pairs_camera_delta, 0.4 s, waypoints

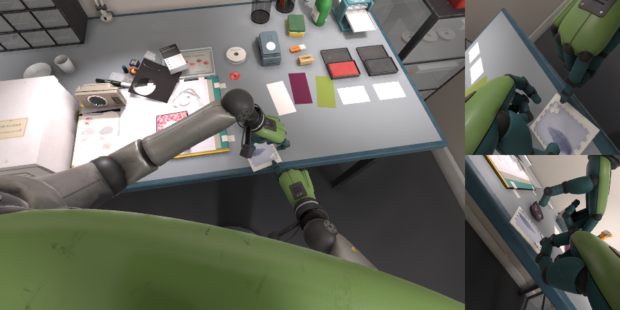R 161 73 707, 12 -7 99, -40 -92 -2, 0, tips 32 78 94, 28 107 124, 6 40 64, -10 38 59, -22 37 55. L 100 -20 702, -8 39 92, -100 0 -9, 41, tips 15 -8 117, 15 -86 118, 6 -44 74, -10 -41 66, -21 -39 59. Camera 681, 0 -40 -92

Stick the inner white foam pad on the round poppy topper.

R: position x=-11 y=+7 z=+16 rotation rx=-0.1 ry=-0.1 rz=+0.1 thumb thumb_x=+0 thumb_y=+0 thumb_z=+0 index index_x=+1 index_y=+3 index_z=-2 middle middle_x=+0 middle_y=+0 middle_z=+0 ring ring_x=+0 ring_y=+0 ring_z=+0 little little_x=+1 little_y=+0 little_z=+1 | L: position x=+15 y=+14 z=+18 rotation rx=+0.1 ry=+0.1 rz=-0.2 grip=+1 thumb thumb_x=+0 thumb_y=+0 thumb_z=+0 index index_x=-1 index_y=+0 index_z=+0 middle middle_x=+0 middle_y=+1 middle_z=+1 ring ring_x=+0 ring_y=+1 ring_z=-1 little little_x=+1 little_y=+0 little_z=+0
